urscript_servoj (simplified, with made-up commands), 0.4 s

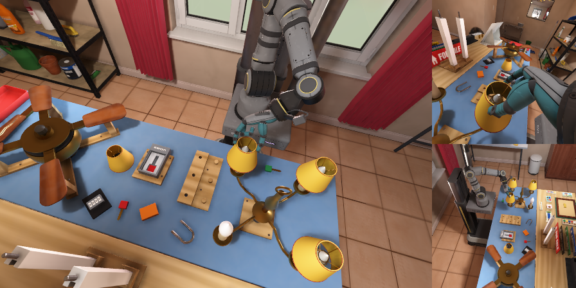R joints -16 -22 11 134 134 -71 -31, 366 6 1034, 53 -3 -85, -6 -100 0, 39, tips 12 4 105, 13 73 106, 6 38 53. Torso joints 498. Base. Camera 704 -23 1511, -54 -10 -83, -27 96 6
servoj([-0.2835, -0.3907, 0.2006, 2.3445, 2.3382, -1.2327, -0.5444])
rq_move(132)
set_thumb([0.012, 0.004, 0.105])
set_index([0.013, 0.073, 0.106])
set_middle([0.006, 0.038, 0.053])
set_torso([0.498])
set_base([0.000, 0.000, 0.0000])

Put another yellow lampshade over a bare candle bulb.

servoj([-0.2841, -0.3890, 0.2015, 2.3489, 2.3375, -1.2299, -0.5393])
rq_move(180)
set_thumb([0.012, 0.015, 0.105])
set_index([0.014, 0.063, 0.105])
set_middle([0.006, 0.037, 0.053])
set_base([0.000, 0.000, -0.0001])
